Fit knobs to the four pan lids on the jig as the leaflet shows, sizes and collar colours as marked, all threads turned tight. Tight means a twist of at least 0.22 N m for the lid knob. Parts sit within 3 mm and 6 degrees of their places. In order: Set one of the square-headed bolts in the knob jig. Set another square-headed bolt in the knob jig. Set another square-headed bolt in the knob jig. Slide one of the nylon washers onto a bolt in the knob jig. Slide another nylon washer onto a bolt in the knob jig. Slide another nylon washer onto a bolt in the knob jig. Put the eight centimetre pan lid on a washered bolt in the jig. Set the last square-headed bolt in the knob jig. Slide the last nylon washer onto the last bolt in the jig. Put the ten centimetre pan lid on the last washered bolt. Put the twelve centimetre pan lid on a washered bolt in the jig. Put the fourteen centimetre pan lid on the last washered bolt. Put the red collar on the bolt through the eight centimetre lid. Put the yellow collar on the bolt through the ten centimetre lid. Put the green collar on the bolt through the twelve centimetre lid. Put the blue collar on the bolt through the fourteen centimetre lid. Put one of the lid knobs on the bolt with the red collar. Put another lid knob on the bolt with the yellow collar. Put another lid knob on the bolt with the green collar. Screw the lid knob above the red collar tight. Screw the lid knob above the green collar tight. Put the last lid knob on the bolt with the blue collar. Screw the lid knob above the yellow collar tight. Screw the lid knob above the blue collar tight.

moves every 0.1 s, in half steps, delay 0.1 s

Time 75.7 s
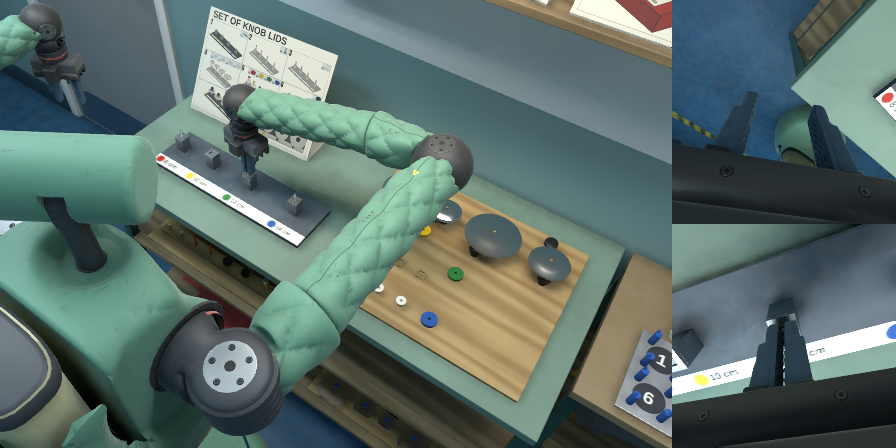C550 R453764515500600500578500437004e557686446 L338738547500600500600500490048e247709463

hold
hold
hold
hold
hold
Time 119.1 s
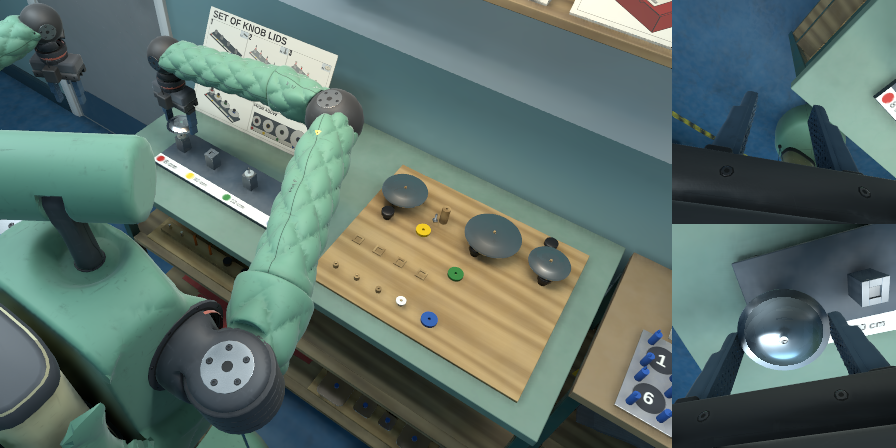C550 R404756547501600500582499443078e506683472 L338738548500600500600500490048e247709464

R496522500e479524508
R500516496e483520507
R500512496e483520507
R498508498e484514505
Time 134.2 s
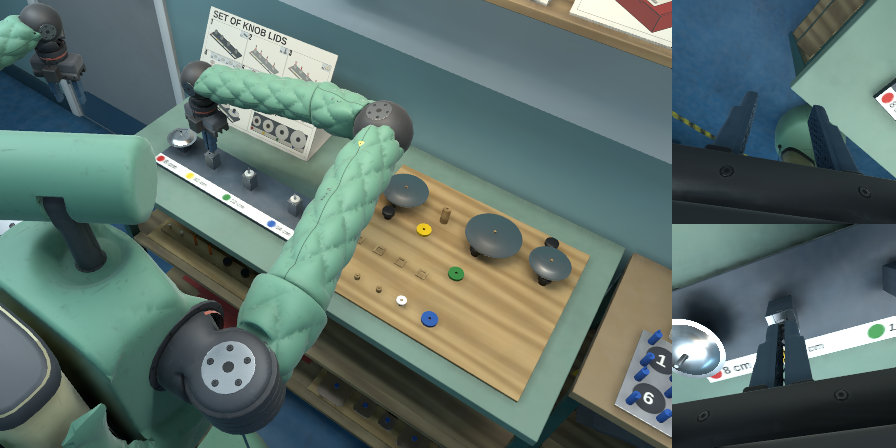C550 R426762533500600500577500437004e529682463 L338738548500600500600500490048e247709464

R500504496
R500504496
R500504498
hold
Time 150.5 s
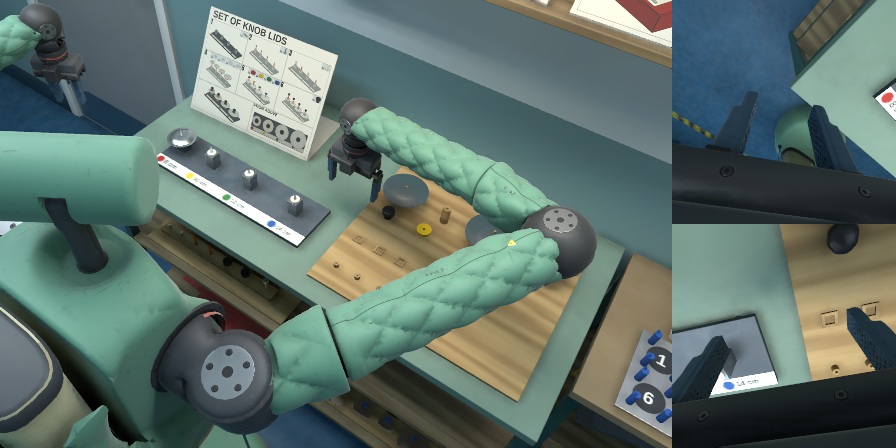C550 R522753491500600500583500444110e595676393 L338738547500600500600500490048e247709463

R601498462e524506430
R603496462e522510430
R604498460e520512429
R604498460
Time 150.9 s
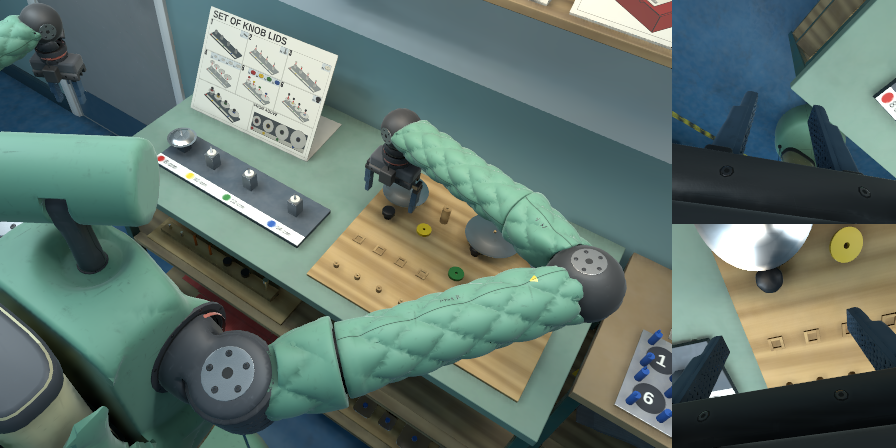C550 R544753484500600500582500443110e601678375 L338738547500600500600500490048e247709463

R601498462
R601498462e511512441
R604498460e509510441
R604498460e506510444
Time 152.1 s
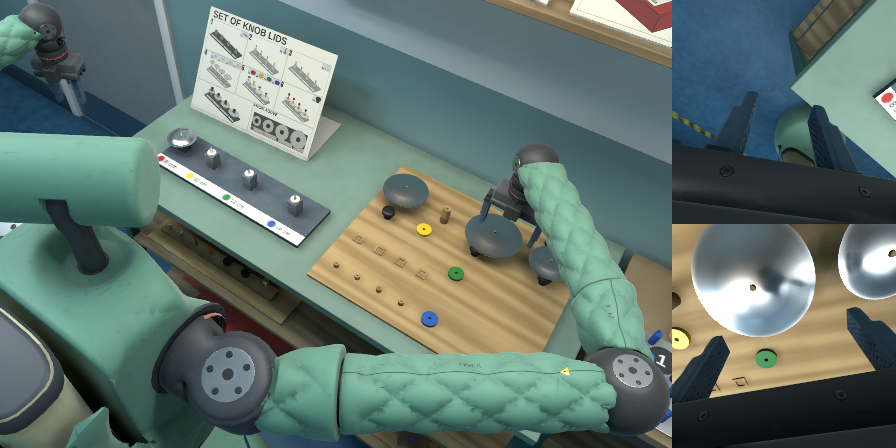C550 R610753461499600500583500444110e606685336 L338738548500600500600500490048e247709463

R599504462e499508484
R591504465
R581508468
R562514477
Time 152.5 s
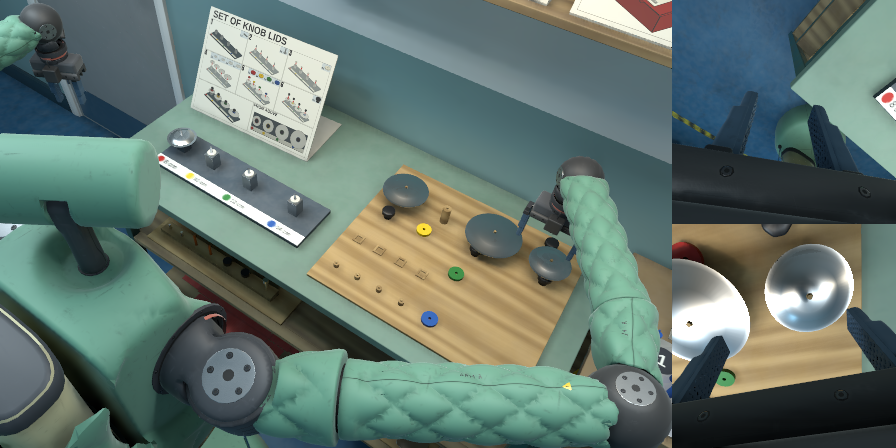C550 R631754454499600500583500444110e606687330 L338738547500600500600500490048e247709463

R544520481
R523524490
R506524494
R500520498
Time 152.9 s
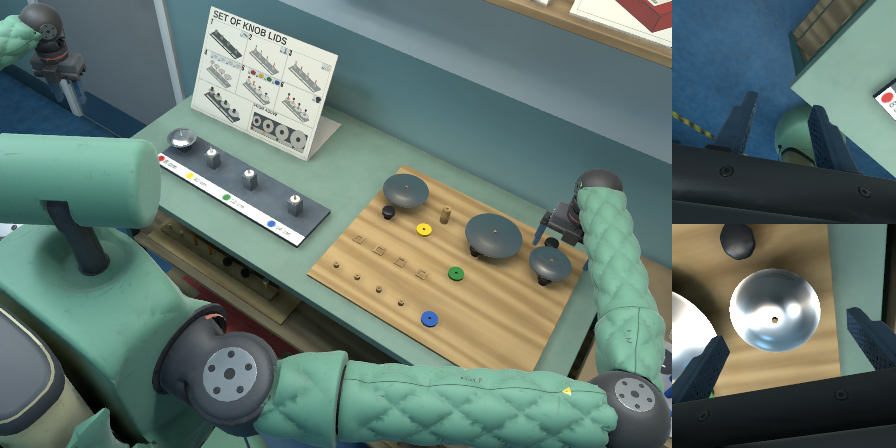C550 R639759451500600500582500443110e606689329 L338738547500600500600500490048e247709463

R500516498e501500512
R500510500
R498504498
R498502498
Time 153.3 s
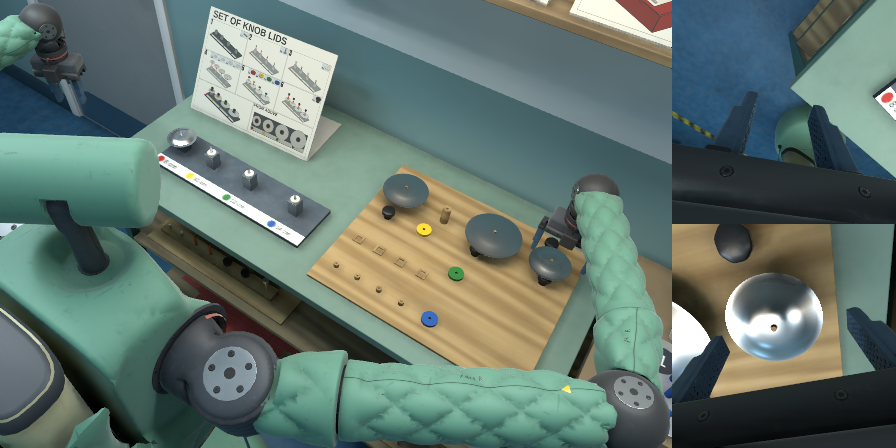C550 R639762451500600500582500443110e606690330 L338738547500600500600500490048e247709463

hold
hold
hold
R496502500
R492506501
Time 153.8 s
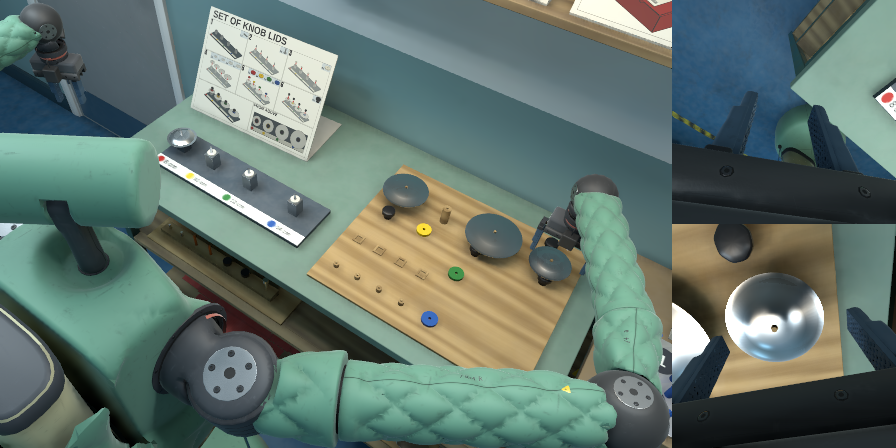C550 R638763451500600500582500443110e606690330 L338738547500600500600500490048e247709463

R490508503
R492510503
R494518502
R498528500
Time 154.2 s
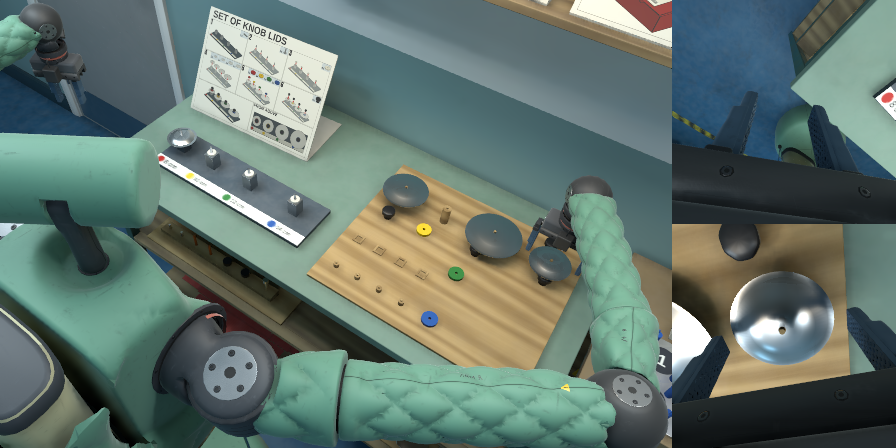C550 R637765452500600500582500443110e606690330 L338738547500600500600500490048e247709463

R500524498
R500514498
hold
hold
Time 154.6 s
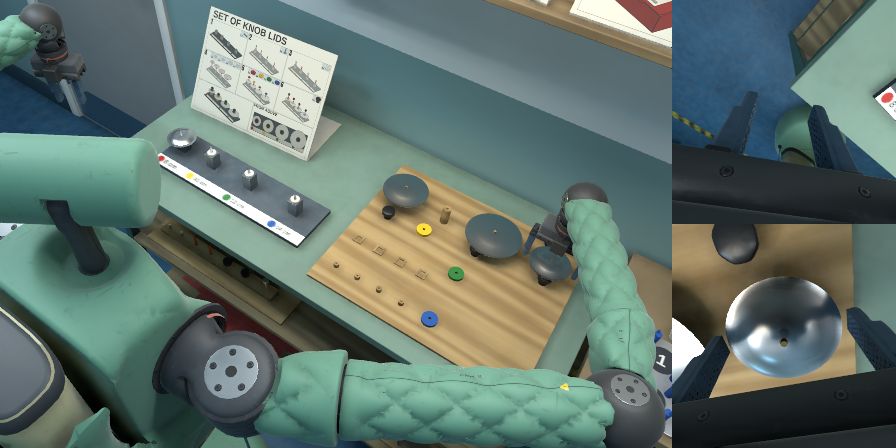C550 R636770452500600500582500443110e607692331 L338738547500600500600500490048e247709463

R500496496502500500460
R500498498502500500460
R500498498500500500460
R500498498500500500460
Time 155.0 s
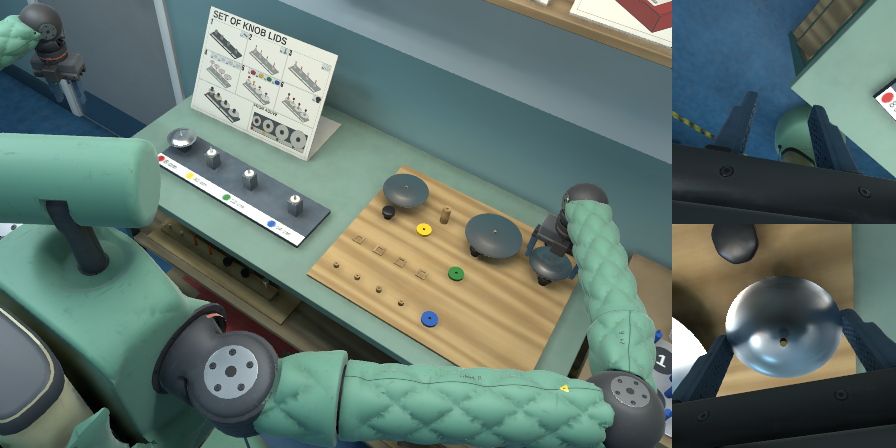C550 R636770452500600500582500443099e606692331 L338738547500600500600500490048e247709463

R500498498500500500490
R500498498500500500490
R500498498500500500490
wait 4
R500490498
R500480498
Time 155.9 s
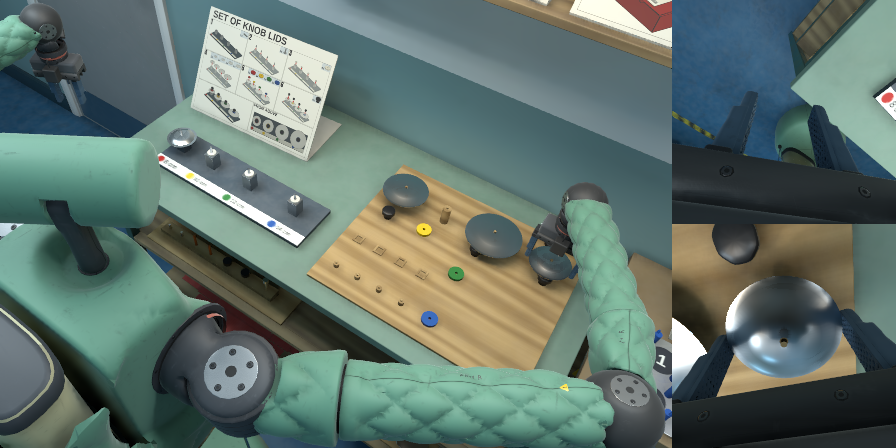C550 R637770452500600500582500443099e606692331 L338738547500600500600500490048e247709463

R498468498
R496462498e499484508
R486454501
R469448508500502500500
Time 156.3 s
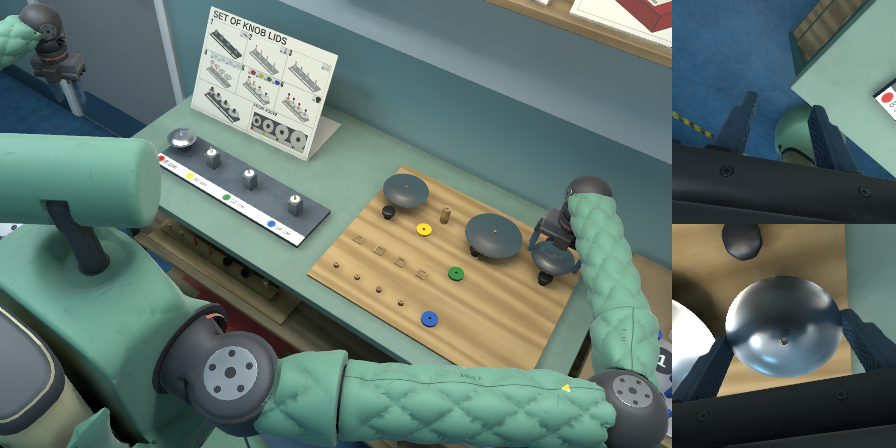C550 R636764452500600500582500443099e606690330 L338738547500600500600500490048e247709463

R444452518500504500500
R422462526500504500500
R403472532500504500500e501486532
R399482532500504500500e501484538
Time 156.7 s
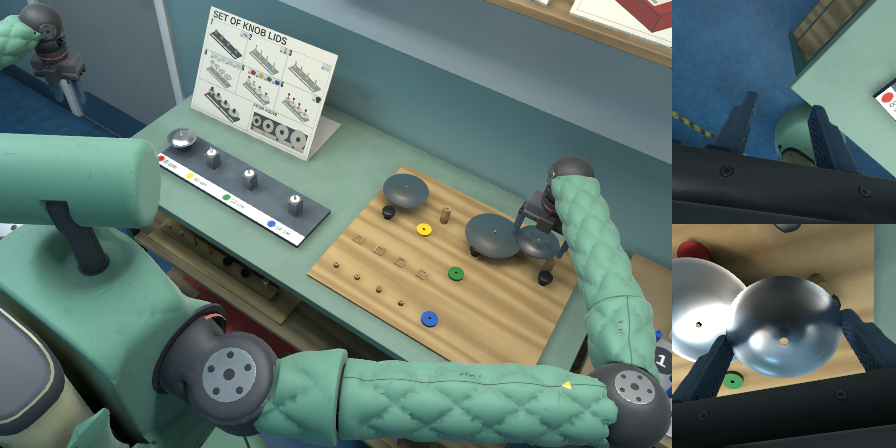C550 R623755457500600500581500441099e606687331 L338738547500600500600500490048e247709463

R399488534500504502500e501486540
R395494534500506502500e500488544
R399496532
R399498532500504500500
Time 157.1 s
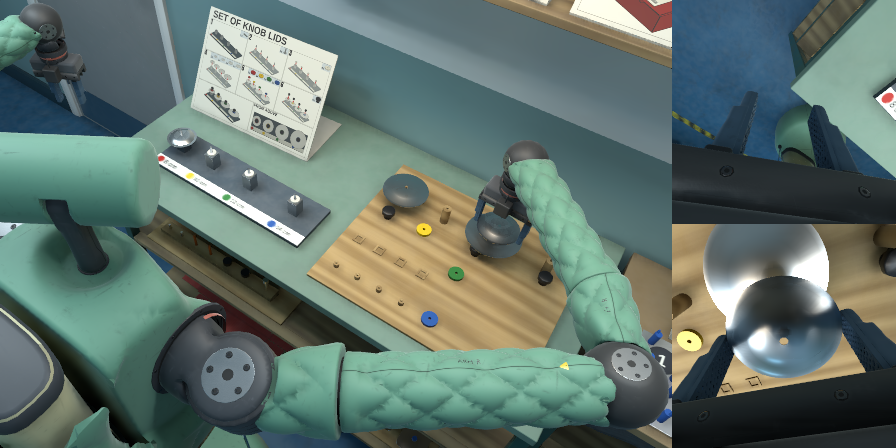C550 R601753464500600500579500438099e606684338 L338738548500600500600500490048e247709463

R397498534500504500500e500494556
R399496534502504502500e497490560
R397496534502504502500e495488566
R397498532500506500500e495490568
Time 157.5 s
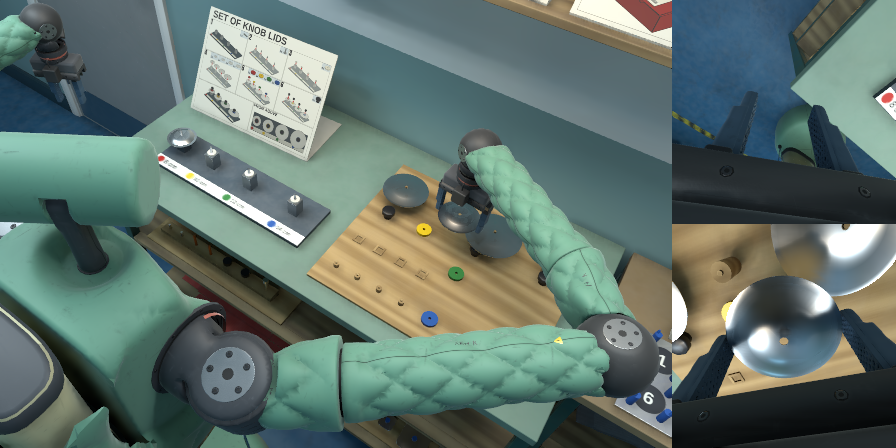C550 R579753472500600500577500436099e606682348 L338738548500600500600500490048e247709463

R397498534500506500500e492492574
R397498534e488488579
R397498534500504502500e485490581
R397496534500504502500e483490583
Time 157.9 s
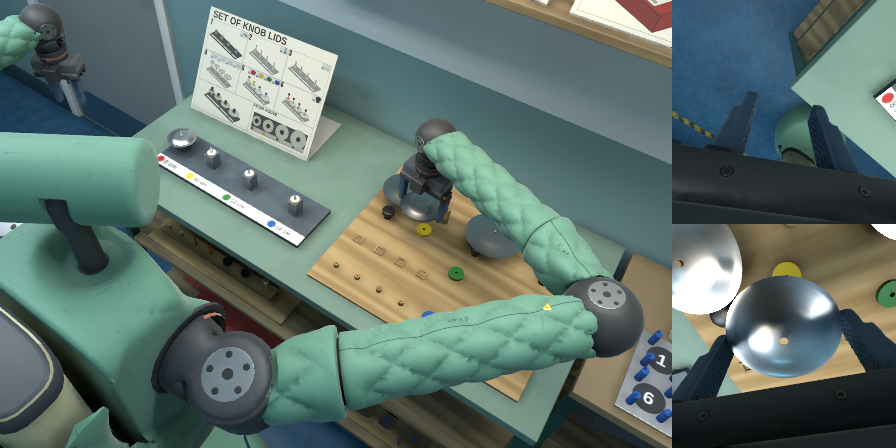C550 R556753480500600500574500433099e604679362 L338738548500600500600500490048e247709463

R399496532500504500500e481490583
R397498532502504500500e477492586
R397498532502506500500e473494590
R397498534e468496594
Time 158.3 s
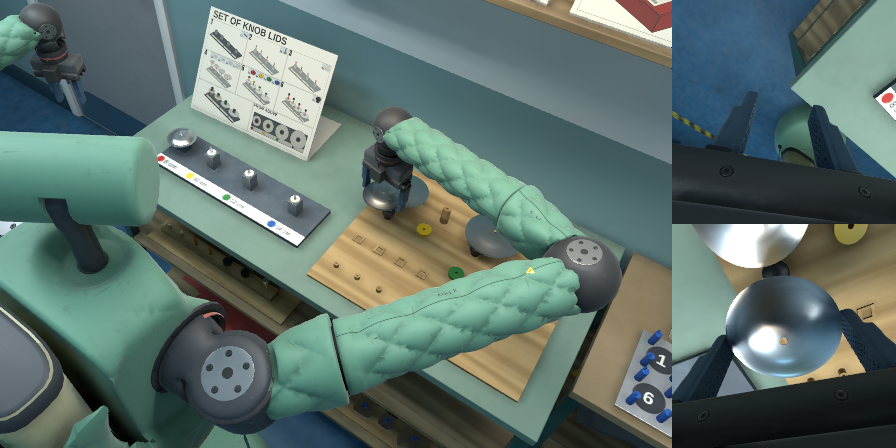C550 R534753487500600500572500431099e600676378 L338738548500600500600500490048e247709463

R399496534500504502500e464496593
R399498534500504502500e460496593
R399496536500504500500e456498595
R399496538502504500500e450498596
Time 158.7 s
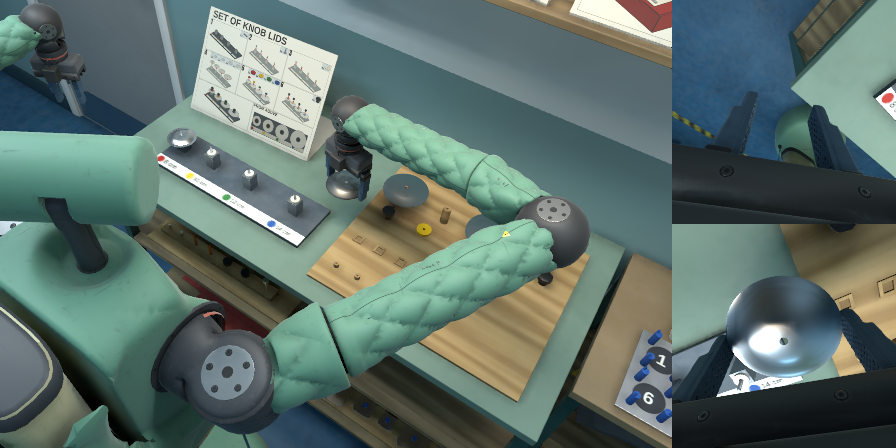C550 R512753495500600500570500428099e593674397 L338738548500600500600500490048e247709463

R401498538502506500500e446496594
R401498538e442496592
R403496538500504502500e439500589
R400496542500506502500
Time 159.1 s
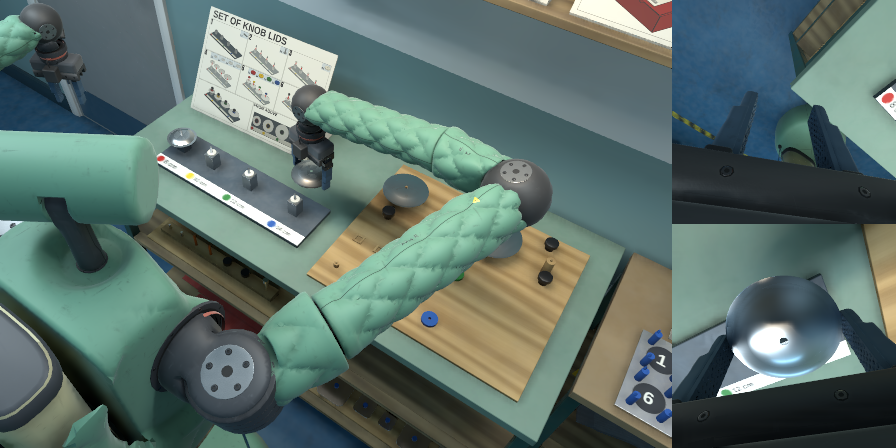C550 R491753504500600500567500426099e582673416 L338738548500600500600500490048e247709463

R400496542
R400496542502504500500
R400496542502504500500e421504584
R400498542502504500500e415502581
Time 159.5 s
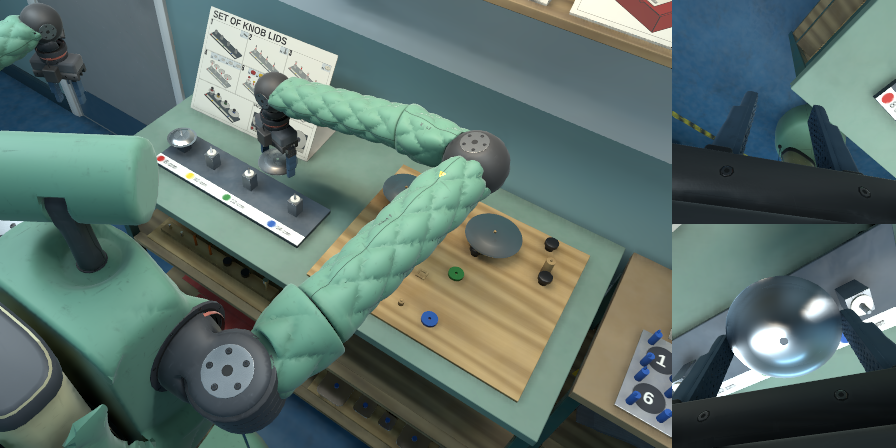C550 R469753513500600500564500423099e568673433 L338738548500600500600500490048e247709463

R400498542502504500500e414506577
R400498542502506500500e412512573
R402498542500506500500e410512569
R404502541500504500500e409516565
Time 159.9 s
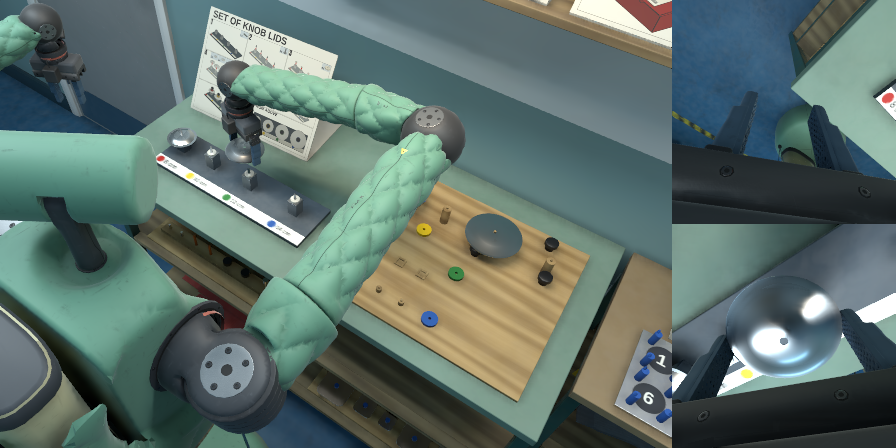C550 R448753523500600500561500421099e550672448 L338738548500600500600500490048e247709463

R411504537502504502500e413516557
R425508532502504502500
R444512524502504500500
R459518517
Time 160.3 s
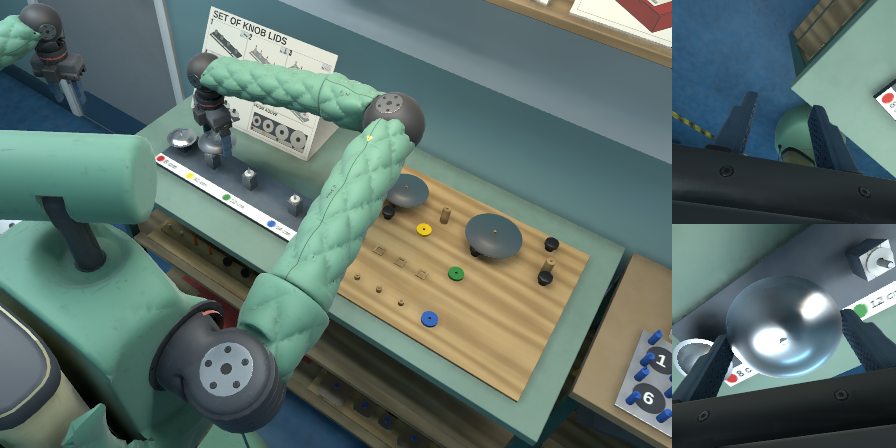C550 R430755531500600499559500419099e534674459 L338738548500600500600500490048e247709464

R479520506
R494522500
R502518496
R502512496
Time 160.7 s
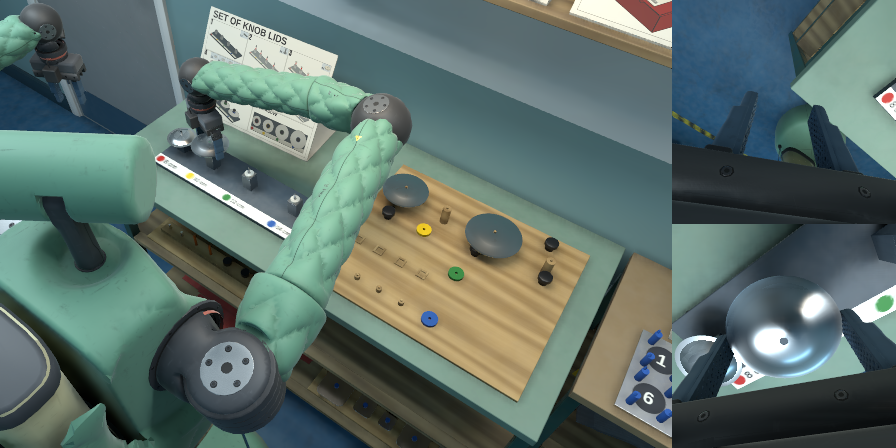C550 R426760533500600500558500419099e528678463 L338738548500600500600500490048e247709464

R500508498
R498504498
R500502498
R500500496
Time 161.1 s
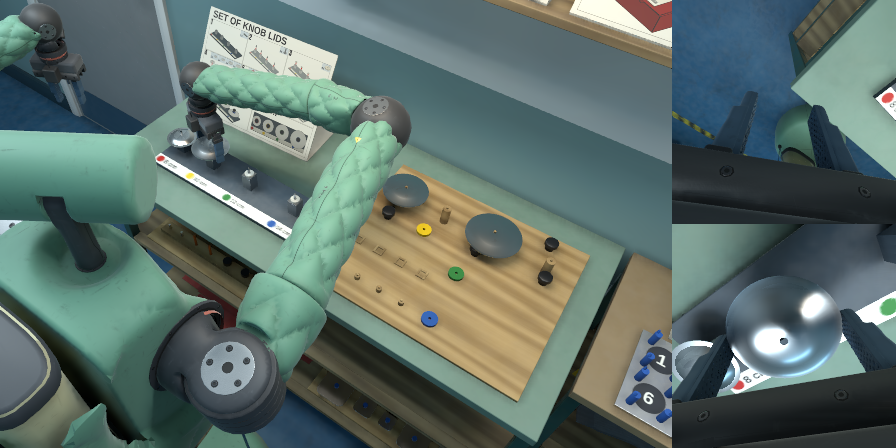C550 R426762533500600500558500419099e528679463 L338738548500600500600500490048e247709463

hold
hold
hold
R502500498
R502502498
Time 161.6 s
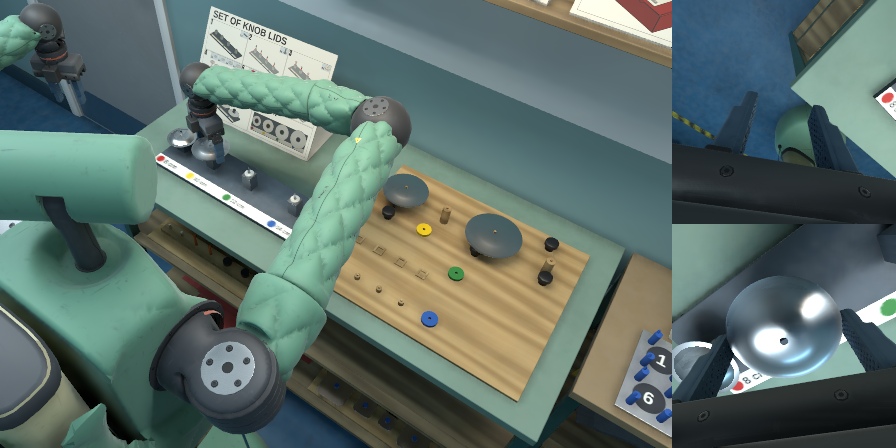C550 R426763533500600500558500419099e528680463 L338738548500600500600500490048e247709464

R502504496
R500506496
R500508498
R500508498
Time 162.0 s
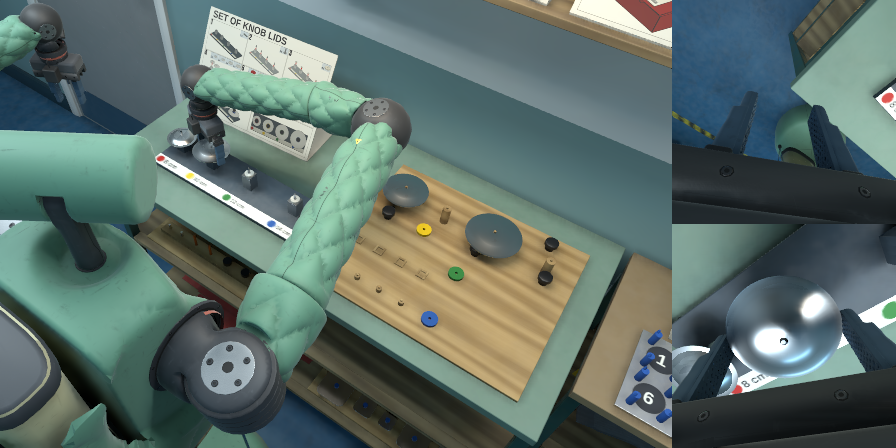C550 R426765533500600500558500419099e528681463 L338738548500600500600500490048e247709464

R500510496e485510509
R500512496
R500510498
R500506498
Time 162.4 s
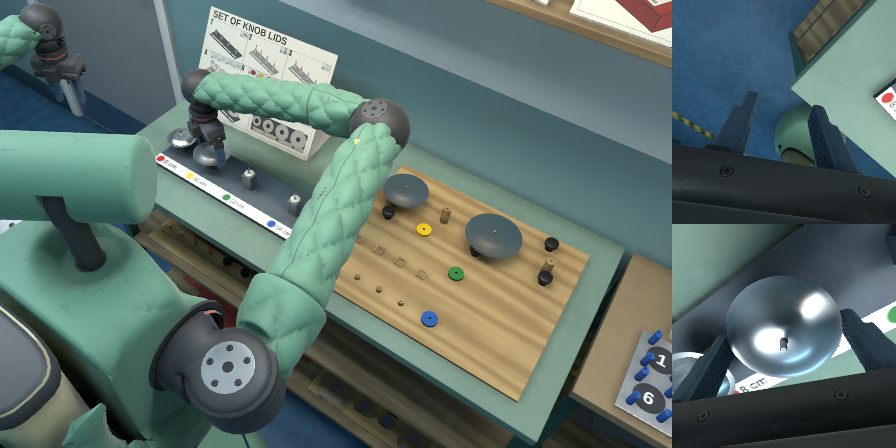C550 R426768533500600500558500419099e528681464 L338738548500600500600500490048e247709464

R500502498
hold
hold
R500498496500500500510
R500498496500500500509
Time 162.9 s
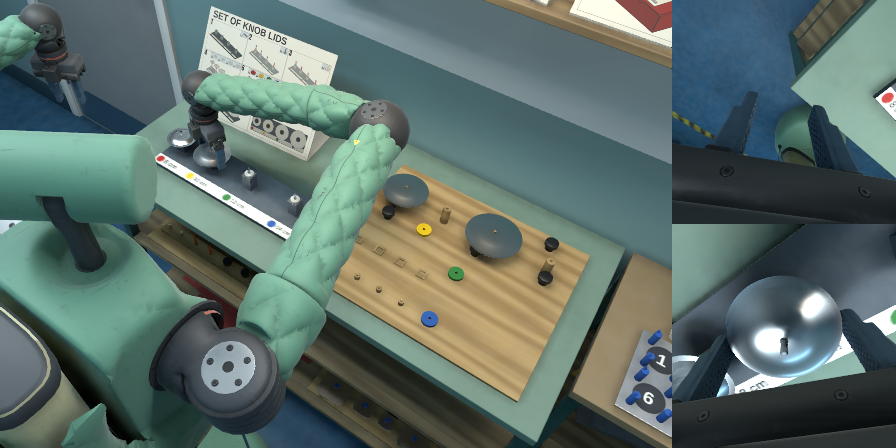C550 R426769533500600500558500419099e528682464 L338738548500600500600500490048e247709464

hold
hold
hold
hold
R500482498 L500484496
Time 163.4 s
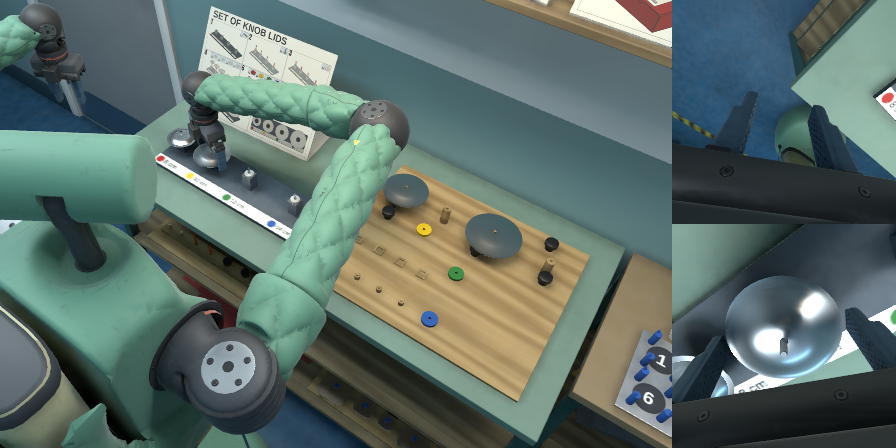C550 R426769533500600500558500419108e528682464 L338738548500600500600500490048e247709464

R500466498 L502474496
R502450498 L517468491500498500500
R504444494 L535472485498496500500
R523450488502494502500e515480489 L558478479498494498500
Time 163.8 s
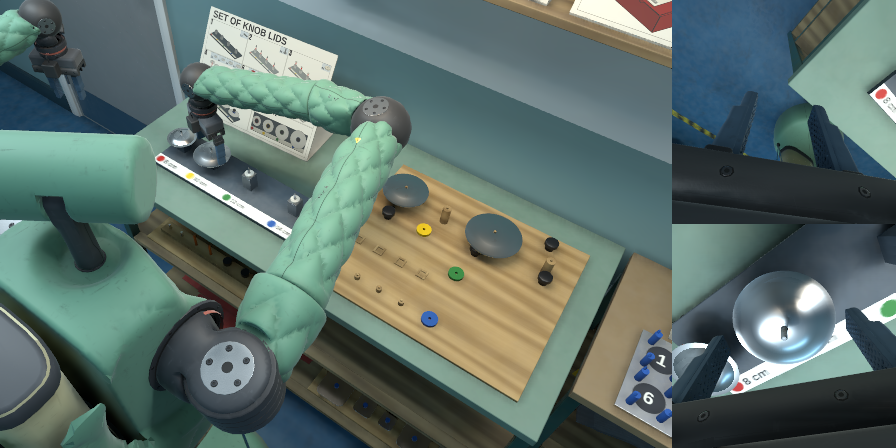C550 R426762533500600500558500419108e528680463 L340734547500600500600500491048e248708465

R546464478502486502500 L576482472498492498500
R571476468504478502500 L593486465496490498500
R586484459506472502500 L603490462496490498500
R596488456506468502500e585504447 L607492460496490498500
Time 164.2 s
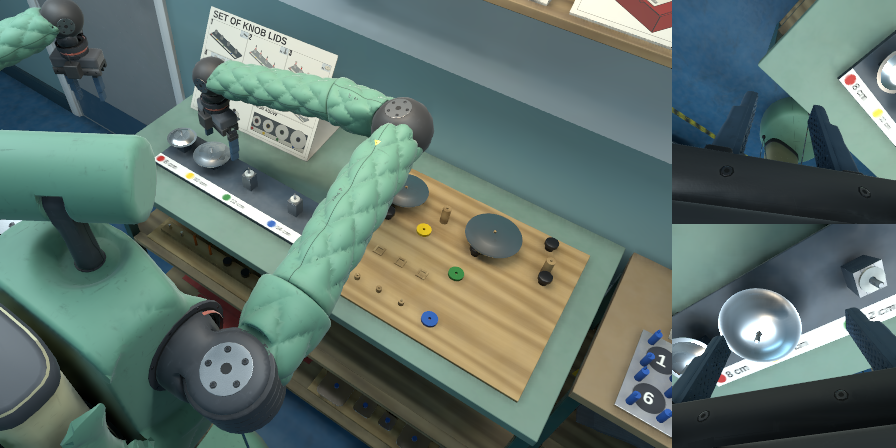C550 R437755528499600502568503427108e538675457 L357731541502600498600498497048e252705474

R600492454506466502500e585504441 L607494460496492498500
R598494454506468502500e583508436 L606496460496492498500
R600496452506468500462e582514432 L606498460496490498500
R600496452506468500500e580518428 L607498460496490498500
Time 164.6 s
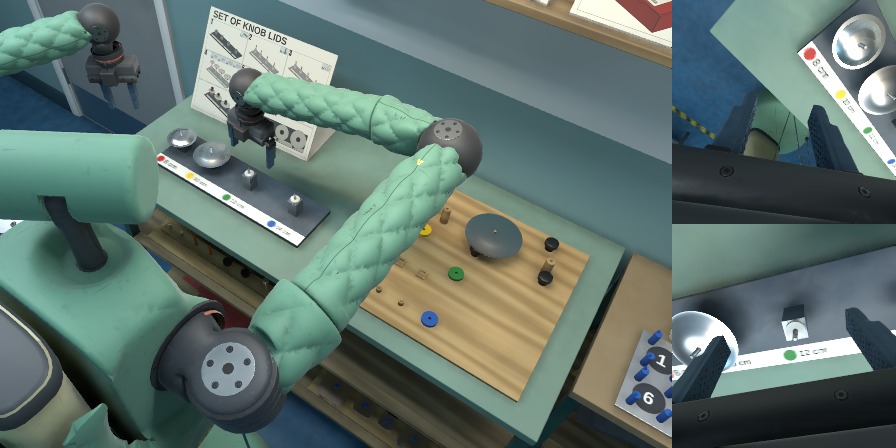C550 R458754519495600506583507445108e558675443 L379730533503600495600498504048e261700489

R600496452506468500500e576514424 L607496462496492498522
R598496454506468500500e570516423 L605496462496492496500
R598496454506468500500e569516417 L606496460496490496500
R598498456506468500500 L606496460496490498500e582468573
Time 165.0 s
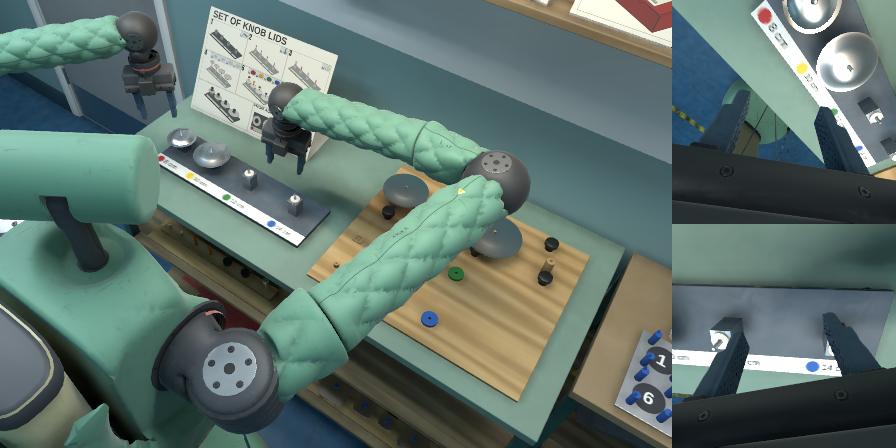C550 R479754510493599510594510467070e576677425 L402731526505600493599496511070e275695505

R602498458506468498500 L606496460496492498500e594472574
R603498462508468499500 L605496462496492498500e595472568
R603496466508468499500 L603498462496490498500e599476564
R605498468508468499500 L607496460496490498500e607478563
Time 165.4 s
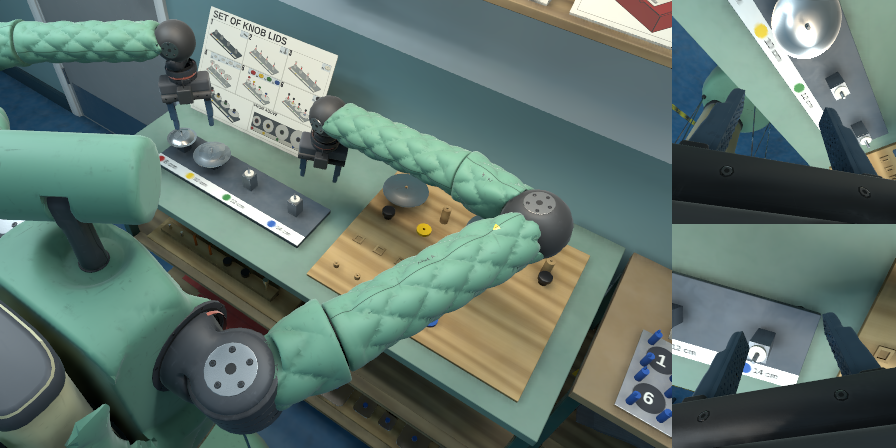C550 R501754501490599514599511491070e590679405 L425731518506599490598496518070e294688520

R604494474508470499500 L605494462496492498500
R608500479508468499500 L605498462496492498500
R608498483508468499500e528524426 L606498460496490498500
R608496485508468497500e524520430 L607498460496490498500
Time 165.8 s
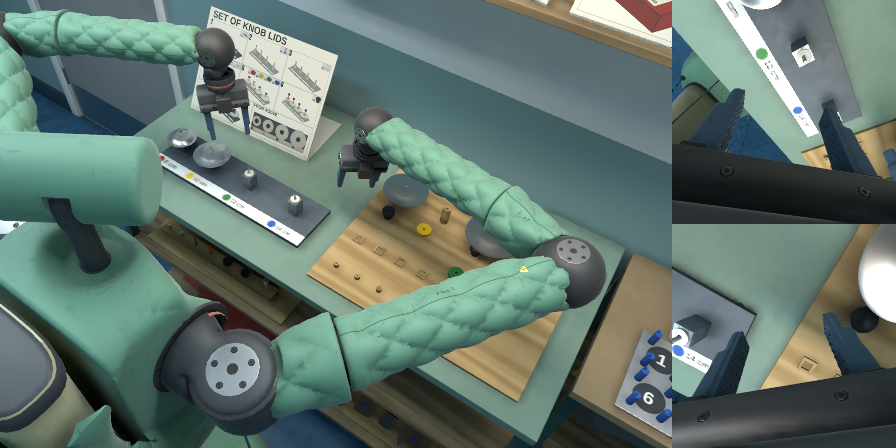C550 R524754497487598517598510516070e599684385 L448730511508599488597496525070e316683532

R605498486510470497500e519522435 L605496462496492498500
R607500487510470497500e517524437 L605496462496492498500
R607502489510468497500e512522449 L606494460498490498500
R597504490510468495500 L606496460498490498500
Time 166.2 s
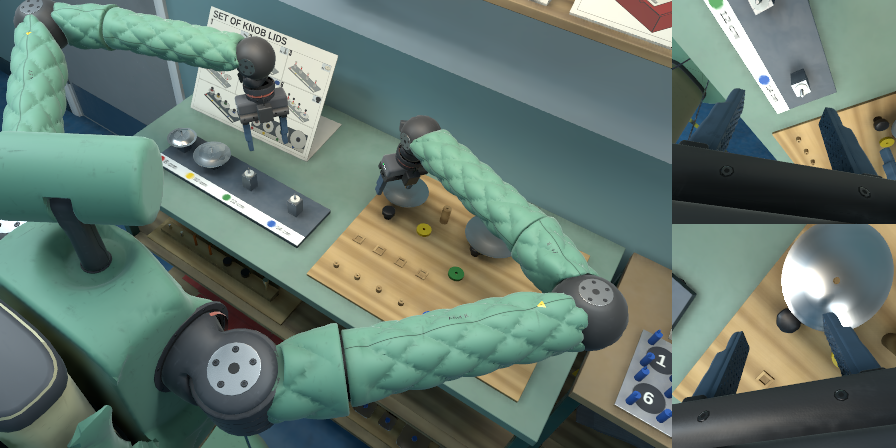C550 R547754494485597521592506538070e604688369 L471730503509599486595496531070e340680540

R583508491510470495500 L603498462496492498500e619494514
R565514493508476497500 L605498462494492498500e618494509
R544520496506484496500 L603496466496490498500e616496503
R518522497504490498500 L604496476496490498500e612500499
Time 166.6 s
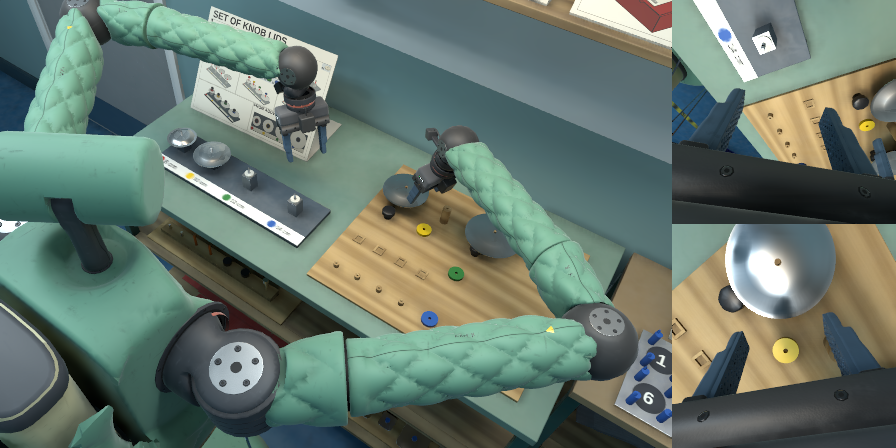C550 R564757493482596524583501556070e606692359 L494730495511598483592496538070e365676543

R504522498 L605498490496492498500
R496518500 L606498506496492498500
R496514500 L605498522496492498500
L593502542496490498500
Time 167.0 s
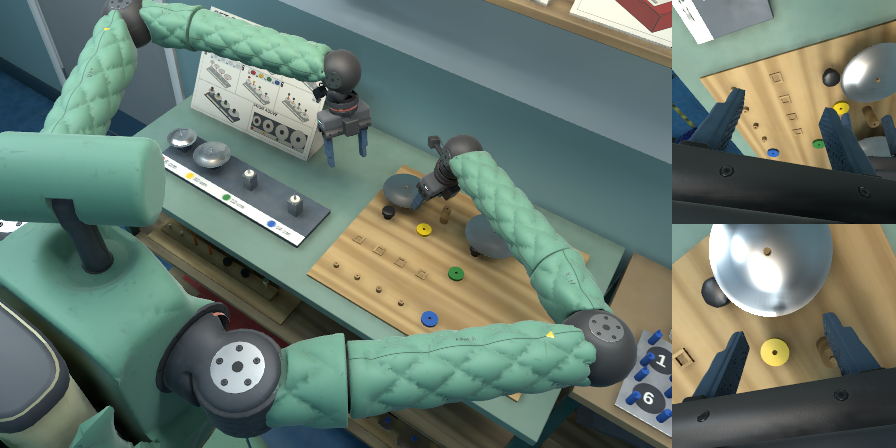C550 R565762493482595524581501559070e606695358 L517730495512598481590497544070e387676542

L588508557496490498500e573522490
R496496500 L577522570496490498500e563528491
L566534576496492498500e557540493
L554554573496492498500e549548494
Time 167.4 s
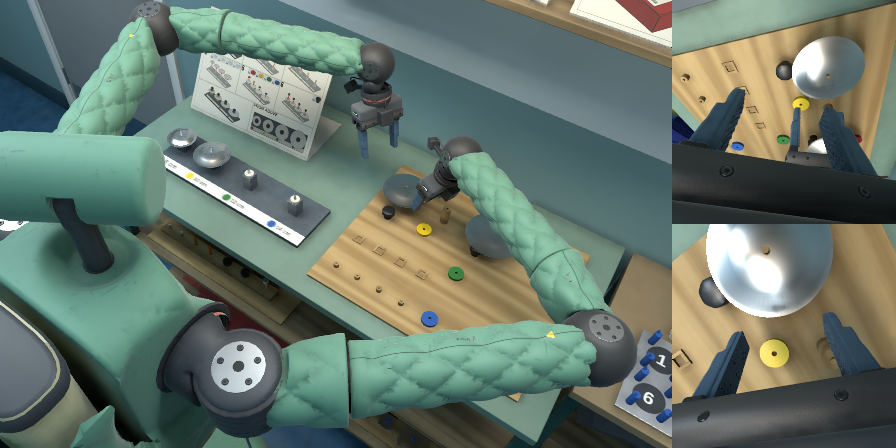C550 R565763493482595524581500558070e606695358 L536734507514597479587499550070e402679540

L545570562496490498500
L531578545496490498500
L516578529498490498500
L505564514498494498500
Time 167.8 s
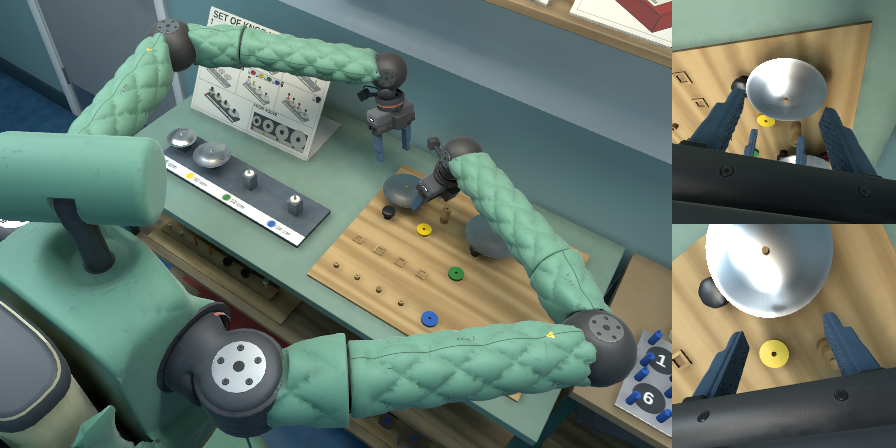C550 R565763493482595524581500558070e606695358 L545749519516596476583500556070e409689539

L500550504498496500500e514536497
L498540502
L498528502
L498520500
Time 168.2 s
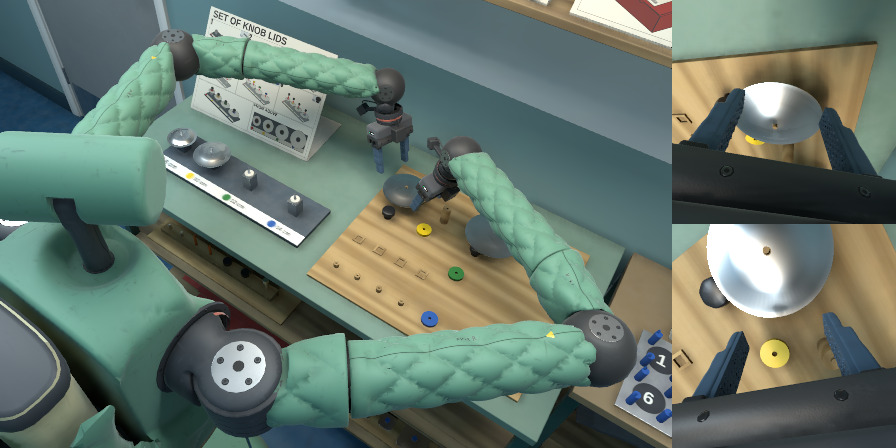C550 R565763493482595524581500558070e606695357 L546760520516596476582501558070e410695540

L496514500
hold
hold
hold
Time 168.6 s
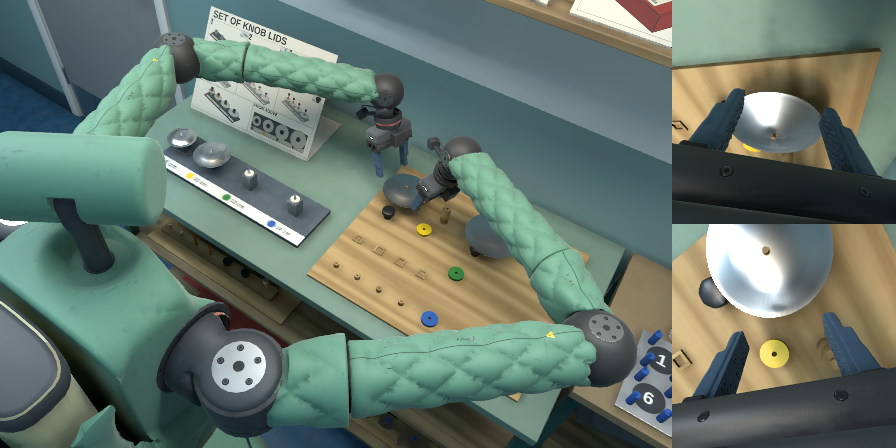C550 R565763493482595524581500558070e606695358 L546763520517596476582501558070e410697540

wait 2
R496496500 L496498502
R494496502
hold
L496496500
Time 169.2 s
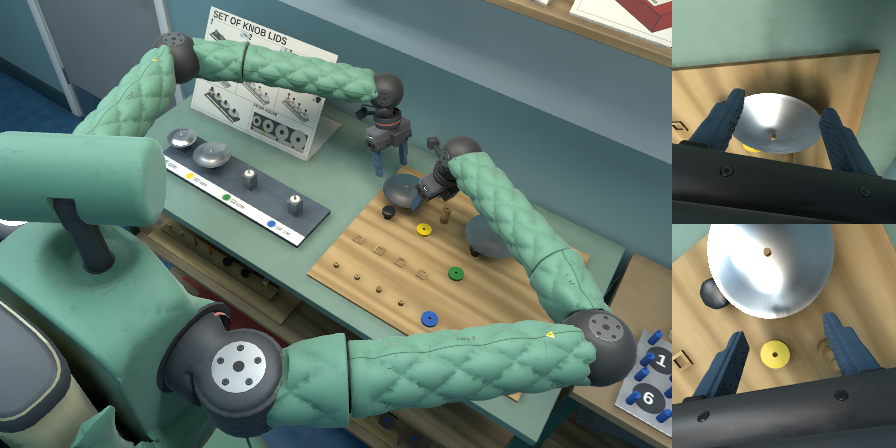C550 R565763493482595524581500558070e606695358 L546763520517596476582501558070e410697540

hold
hold
R494506504 L496506500
R491518507 L496516502
R491524507 L498524500
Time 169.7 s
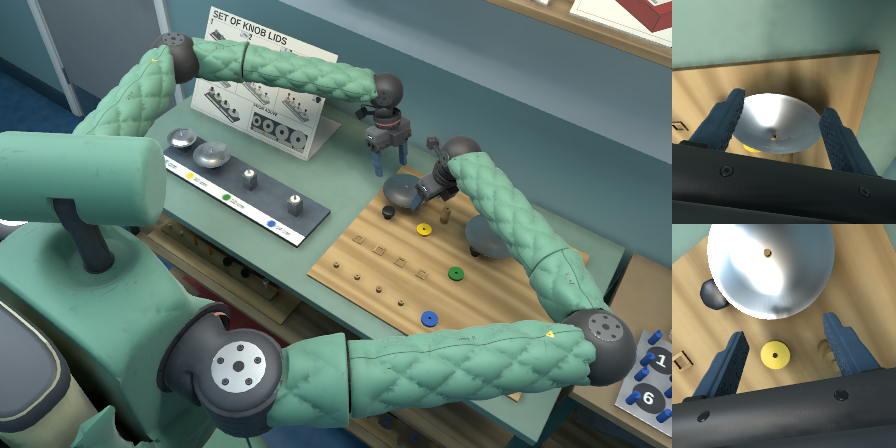C550 R565764493482595524581500558070e606695358 L545764520517596476582500558070e410698540

R494524506 L500524498
R494520502 L500520494
R494514502 L498514494
R494506504 L500506494
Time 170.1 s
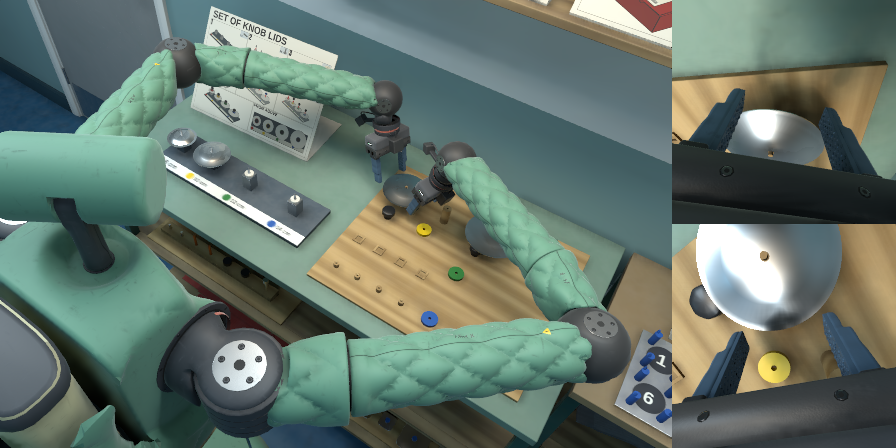C550 R564769495482595524581501558070e606698360 L546769520516596476582501558070e410701540

R494502506 L500502494e518506497
R494498506 L500498494
R494496504 L500496496
R496496504e496496522 L500498496
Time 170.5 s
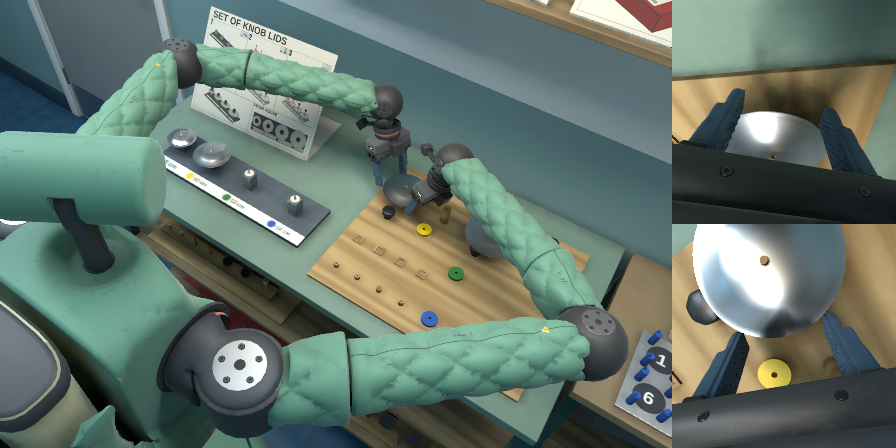C550 R563771496482595524581500558070e606699362 L546771519517596476582500558070e411701539

R496496504e496496522
Re499506518
L498496494e512512497
Re499508514 L500496494
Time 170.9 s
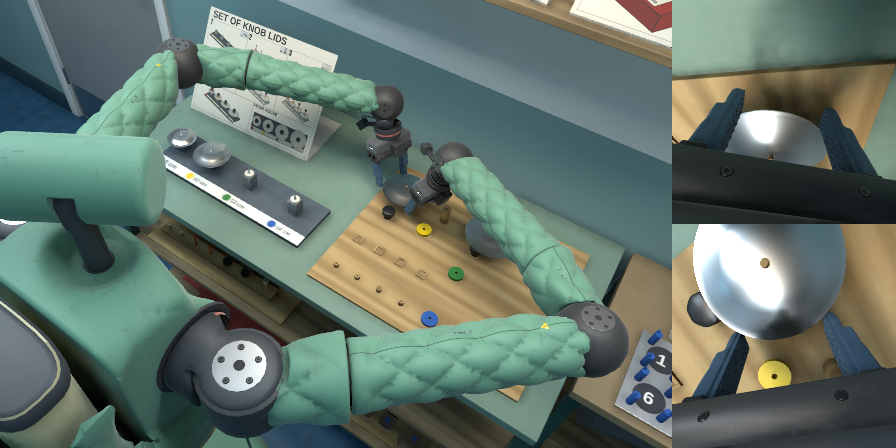C550 R563771496482595524581501558070e606698362 L546771519516596476581501558071e411700539

Le512522497
Re497500518
R494502500
hold
